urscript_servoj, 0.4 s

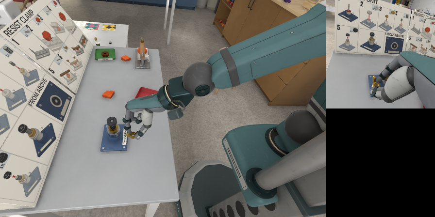R joints -83 9 116 12 37, 95 549 139, -34 25 -91, 59 81 0, 5, tips 15 32 124, 16 59 125, 7 44 63. Torso joints 480. Base. Camera -155 545 539, 63 -18 -75, -14 -98 11
servoj([-1.4485, 0.1535, 2.0237, 0.2050, 0.6540])
rq_move(242)
set_thumb([0.015, 0.032, 0.124])
set_index([0.016, 0.059, 0.125])
set_middle([0.007, 0.044, 0.063])
set_torso([0.480])
set_base([0.000, 0.000, 0.0000])

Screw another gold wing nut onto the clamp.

servoj([-1.2578, 0.1605, 2.0039, 0.2200, 0.6490])
rq_move(255)
set_thumb([0.017, 0.043, 0.121])
set_index([0.017, 0.050, 0.123])
set_base([0.000, 0.000, 0.0004])
